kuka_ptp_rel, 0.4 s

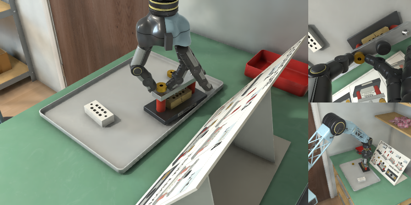R joints 14 44 13 90 -13 47 -24, 795 -75 104, 0 -1 -100, 88 47 -1, 21, tips 0 -24 176, 30 106 171, 0 21 178, -30 105 172. Torso joints 518. Camera 968 -665 538, -24 74 -63, 95 31 0

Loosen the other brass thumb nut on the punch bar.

PTP_REL {A1 -6.15, A2 -0.90, A3 -9.14, A4 -0.33, A5 9.05, A6 0.20, A7 30.33}
GRIP(24.3)
SET_thumb({thumb_x 0.0, thumb_y -3.3, thumb_z -0.3})
SET_middle({middle_x 0.0, middle_y 4.3, middle_z -0.2})
SET_ring({ring_x 0.0, ring_y 0.5, ring_z 1.3})
